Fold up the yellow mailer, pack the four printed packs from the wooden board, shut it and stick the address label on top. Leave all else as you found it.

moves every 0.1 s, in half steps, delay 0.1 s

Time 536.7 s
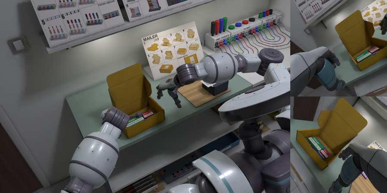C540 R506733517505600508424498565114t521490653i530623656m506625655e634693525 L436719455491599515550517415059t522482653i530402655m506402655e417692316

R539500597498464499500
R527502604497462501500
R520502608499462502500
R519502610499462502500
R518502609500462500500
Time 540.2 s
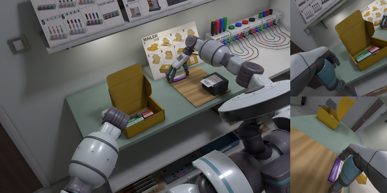C540 R525761606495600508409499459114t521490653i530623656m506625655e610709524 L436719455491599514551517415059t522482653i530402655m506402655e417692317

hold
Rt500505501i500502499m500497500
R500502500t500506501i500501499m500495500
Ri500501499
R500504500t500503500m500495500
Rt500503499m500495500
R500506500i500504498m500495500
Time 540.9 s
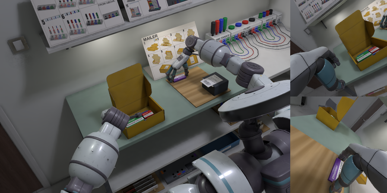C540 R525762606495600508409499459103t521496654i530619657m506620655e610709524 L436719455491599515551517415059t522482653i530402655m506402655e417692317

Rt500504500i500509498m500495500
Rt500506500m500495500
Rt500507500m500495500
Rm500495500
R500504500t500503501i500502500m500499500
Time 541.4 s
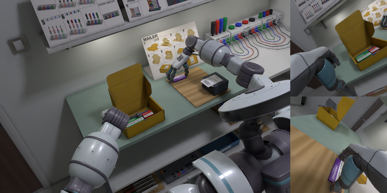C540 R525762606495600508409499459100t521500653i530626655m506613654e610709524 L436719455491599515551517415059t522482653i530402655m506402655e417692317

Rt501509501i500497501m500497500
R500494500t501516501i500492502m500495500
R500482500t501520501i500489503m500493500
R500460500
R500434500t499515500i500494501m500487499
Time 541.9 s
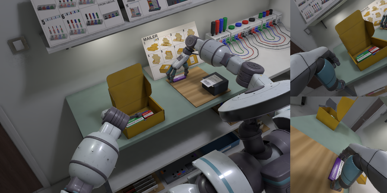C540 R525760606496600508409499459092t522506654i530619657m506616655e611709524 L436719455491599514551517415059t522482653i530402655m506402655e417692317

R499412497i500495501
R500404491e512454502
R499410477500506500500e537462508
R501426455498510499500e567480506
R500450432498514499500e591498503
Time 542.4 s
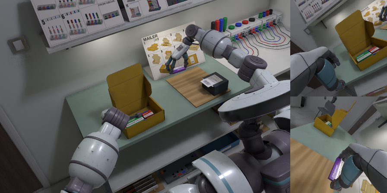C540 R525740604495600508408499460090t522506654i530618657m505615655e614700525 L436719455491599514551517415059t522482653i530402655m506402655e417692317

R497474410499518502500e609514498
R496490392499522502500e614518494
R496498383499524502500e608514489
R496498378498524504500e595506487
R494498377498524504500t498515500e582500486
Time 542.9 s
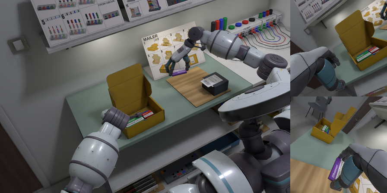C540 R524733581498600509403500476090t522506654i530617657m505615655e639701525 L436719455491599515550517415059t522482653i530402655m506402655e417692317

R497500376497526501500
R494500377497526501500
R493498379496524503500
R495498380497524501500e537488490
R491498383499524502500e522482493
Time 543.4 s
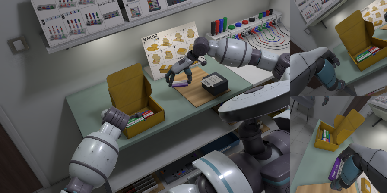C540 R523733550499600509400499499090t521506654i530617657m505615655e656700521 L436719455491599515551517415059t522482653i530402655m506402655e417692317

R480498388499524502500e503484499
R462502396497522501500e473492508
R443502411498520499500e440490516
R424504422498520499500e417490520
R407502431500520500500e397490520
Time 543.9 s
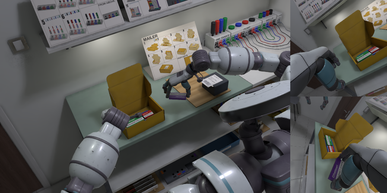C540 R516733523501600509402499519090t521506654i530617657m505615655e653697522 L436719455491599514551517415059t522482653i530402655m506402655e417692317

R400506436500520500500e381488517
R397504442500518500500e375492511
R395504447500516500500e377494506
R393508460502514501500e377496499
R389510476502510501500e382496492
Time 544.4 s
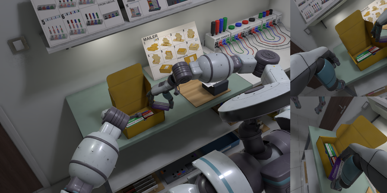C540 R491734508503600508406500535090t521506654i530617657m505615655e624695526 L436719455491599514551517415059t522482653i530402655m506402655e417692317

R387512491t498515500m502488500e389500487
R390512503501502503500e396504484
R401512509e410506482
R420512510e430506483
R445506510
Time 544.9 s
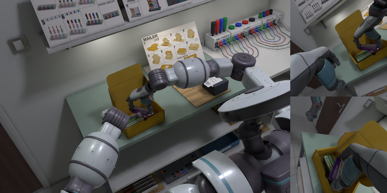C540 R463737505503600508409500540091t520506654i530617657m507616655e596694522 L436719455491599514551517415059t522482653i530402655m506402655e417692317

R469504507
R487502504
hold
hold
hold
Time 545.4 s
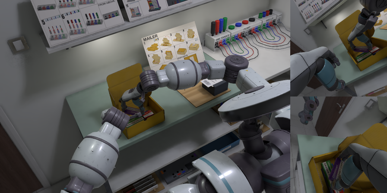C540 R455738506502600508408499540091t520506654i530617657m507616655e589695520 L436719455491599514551517415059t522482653i530402655m506402655e417692317

R499512506
R494528511
R493550514
R492562511t500515500i499497500m500487499
R495564509e498530499
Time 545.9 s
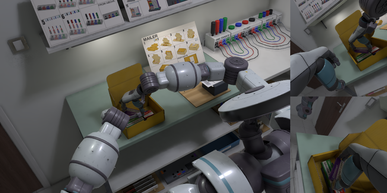C540 R454743508502600508408499540091t520506654i530617657m507616655e589698520 L436719455491599514551517415059t522482653i530402655m506402655e417692317

R498552504e498518499
R500532500e498512499
R500518500
hold
hold
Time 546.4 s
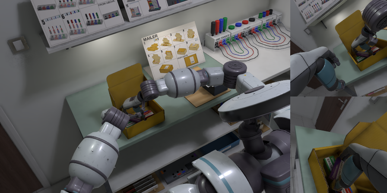C540 R453754509502600508408499540090t520506654i529617657m506616655e589704520 L436719455491599515551517415059t522482653i530402655m506402655e417692317

hold
Rt500508500i500499500m500494500
Rt499500500i500499500m500499500
Rt500499500i500501500m500501500
hold
Rt500500501i500502500m500501500
Rt500499500m500501500
Rt500497500i500503499m500504500
Ri500501500
Rt500496500i500502500m500503500
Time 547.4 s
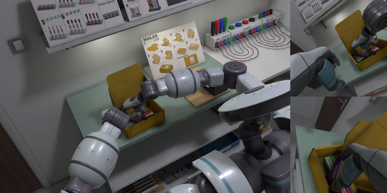C540 R453754509502600508408499540098t520502654i530620656m506620655e589704520 L436719455491599514551517415059t522482653i530402655m506402655e417692317

R500500500500502500500t501494500i500503499
Ri500503499
Rt501497500
R500494500i500505498
R500484500t500499500i500503499
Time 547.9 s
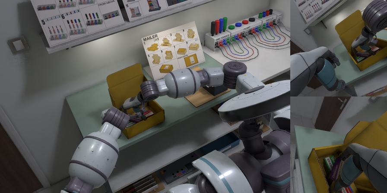C540 R453754509502600508409499541106t521495654i530621656m506621655e589704520 L436719455491599514551517415059t522482653i530402655m506402655e417692317

R500468500i500505498
R501450498i500502499
R501442498i500502498
R500446500i501503498
R499466502i501505498e500474500
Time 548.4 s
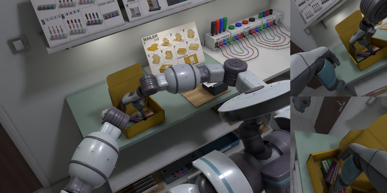C540 R454744509502600508409498541105t521494654i529617657m506621655e589700520 L436719455491599515551517415059t522482653i530402655m506402655e417692317

R499484502i500505498e500482500
Ri500505498e500494500
Ri500505498
Ri500505498
Ri500505498 Lt500498500i500502500m500502500
R511498506500502500500i500505498 L497500505502506501500t500494500i500505500m500505500
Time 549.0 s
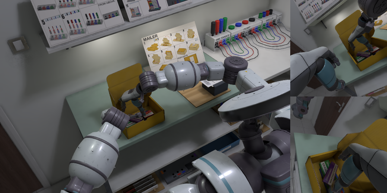C540 R453741509502600508409499541105t521494654i529617657m506621655e588697520 L436719455491599514551517415059t522482653i530402655m506402655e417692317

R522496514497504501500i501506498 L494502512503512499500
R545494530493510501500i501506498 L489506521505522498500t500495500i500505500m500505500
R563498544491516500500i500506498 L486508531508532497500t500496500i500505500m500505500
R570512548489518499500i500505498e569510516 L481508535510538498500t500496500i500505500m500505500
R564530542489516499500i500505498e563516513 L481508537513540498500t499496500i500505500m500505500
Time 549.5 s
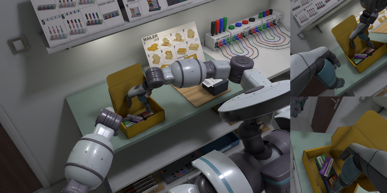C540 R463740516502600504412500548105t521494654i530617657m506621655e596698522 L434720460494598519535520408044t522475653i530410655m506410654e418693315

R543556529493510501500i500505498e550528508 L478510538513540498500t499496500i500505500m500505500
R525576517496506500500i500505498 L477510540513540498500t500496500i500505500m500505500
R510582507i500505498 L479510541511540497500t500496500i500505500m500505500
R501576503i500506498 L479512541511540497500t500495500i500505500m500505500
R499560502i500506498 L479510541513540498500t500495500i500505500m500505500
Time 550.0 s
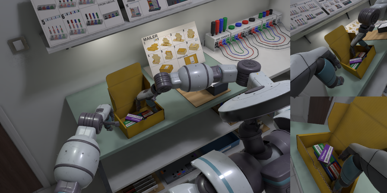C540 R472756521502600499416502554105t521494654i529617657m506621655e607706524 L429722470504596528502528404031t521469653i530418655m506418655e417694317

R500544500i501506498e501518498 L477510540513540498500t500495500i500505500m500505500
R500528500i501505497m499501499 L479510541513540498500t500495500i500505500m500505500
R500518500i501503498 L479510541510540498500t500495500i500505500m500505500
R500518500i501505496 L478512543510538498500t500495500i500505500m500505500
Ri500503498m500501501 L479512548508534497500t500495500i500506500m500505500e485502567
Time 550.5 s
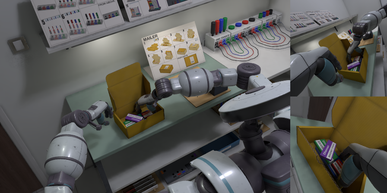C540 R471763521501600500416501554107t521494654i530621655m506622653e608710524 L425724479515593533472536411017t522462653i530425655m506425655e414694327

Ri500501500 L484516552505524498500t500495500i500506500m500505500
Ri500499501 L488516557504516500500t500495500i500506500m500505500
Ri500498501m500502502 L493518557t500495500i500506500m500505500
Rt500500499 L492516554t500495500m500505500
Rm500502502 L496512543t500495500
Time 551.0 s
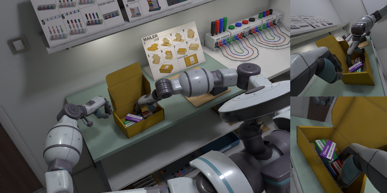C540 R471763521500600501416500554107t521494654i530622654m506621653e608711524 L422728493523591534456541420000t522454654i530434655m506434655e411696344

Rm500502502 L498510530t500497499i500502499m500501499
L498506517t501489496i500507497m500503498
Lt502481493i499512495m500506497
Lt501487496i499509497m500504499
Rm500503501 Lt500496499i499504499m500500501
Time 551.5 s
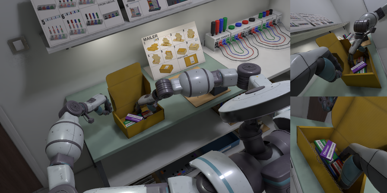C540 R471763521500600501416499554107t521494653i530622654m506621654e608711524 L421729498523591534456541420000t521448652i530436655m506439653e410697351

L497502501t500500499i500502499m500498501
Lt500500499
Lt500498499
Rm500504501 L495504504
hold
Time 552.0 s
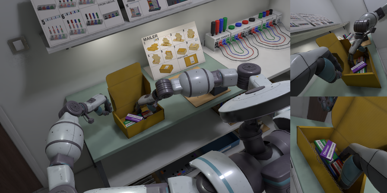C540 R471763521500600501416499554107t521494653i530622654m506621654e608711524 L421729498523591534456541420000t521450652i530436655m506437654e410697350

hold
hold
L507502508500496500500
L516502513502492501500
L532500521505486503500e501486489
L543498529509478505500
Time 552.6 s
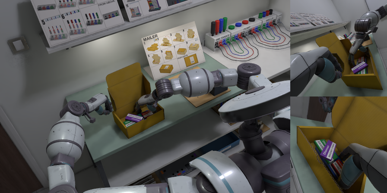C540 R471763521500600501416499554107t521494653i530622654m506621654e608711524 L423729500521591535458541419000t521450652i530435655m506437654e410697350

L552494539512472506500
Rm500505501 L551498540514470507500
L539496538515474506500e500470500
L526498532513480505500e501466507
L518502530512482504500t501498500e501476507
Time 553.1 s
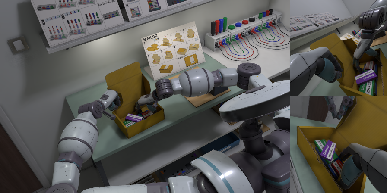C540 R471763521500600501416499554107t521494653i530622654m506622654e608711524 L433728508508588547474548416000t521450652i530435655m506437654e411691349

L516502529512484504500
Rt500500501 L515506532510484503500
L513508536509484505500
L507508538507484504500
L499506536508488502500
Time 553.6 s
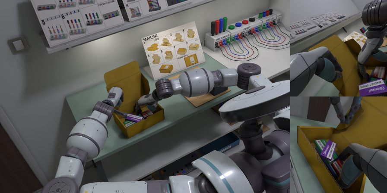C540 R472763521500600501416499554108t521494653i530622654m506622655e608711524 L437727516498583555485555418000t521450653i530435655m506438654e411690353

L494504529506492501500t501497499i500503499
L493504517
L495504509
hold
hold
